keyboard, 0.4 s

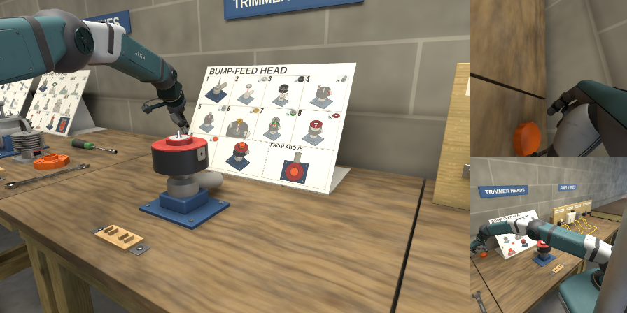R -164 216 991, 38 92 9, -24 1 97, 46, tips 15 5 124, 15 88 126, 6 44 74. Base. Camera 263, -1 29 96, 100 2 0

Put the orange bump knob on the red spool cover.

> d2 f2 w1
